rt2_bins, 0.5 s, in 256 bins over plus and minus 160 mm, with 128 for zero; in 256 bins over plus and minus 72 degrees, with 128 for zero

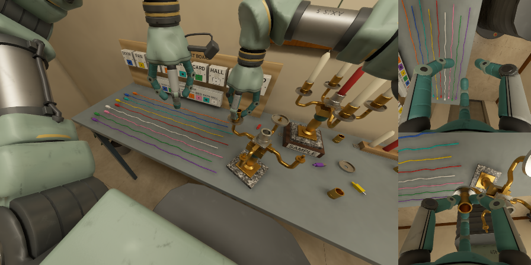R 455 75 227, -3 -2 -100, -58 -81 3, 19, tips 0 -17 145, 15 9 146, -15 10 145. L 343 226 308, 0 0 -100, -78 -63 0, 46, tips 0 31 146, 27 -16 146, -27 -16 147. Base. Camera 96 37 499, 61 30 -73, 44 -90 0

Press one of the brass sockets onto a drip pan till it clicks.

0 130 128 130 128 128 128 194 128 127 130 128 129 130 127 128 129 128 128 128 128 128 128 172 128 128 128 128 128 128 128 128 128 128 128 128
